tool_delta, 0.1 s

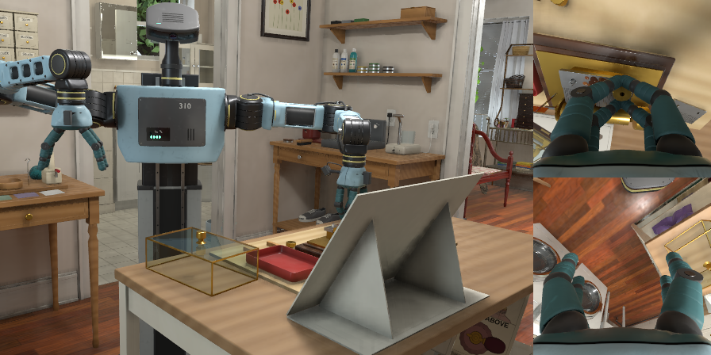R -434 194 1191, 0 100 0, 99 0 14, 112, tips 19 -66 131, 19 66 131, -19 66 131, -19 -66 131. L 232 336 1347, 0 100 0, 59 0 80, 0, tips 19 3 129, 19 -5 130, -19 -5 131, -19 4 130. Base. Camera 435, 1 18 98, 100 -3 0

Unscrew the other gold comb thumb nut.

R500500500500500500500 L500499500500500460500t500469475i500544455m500545453r500457455 B500500500
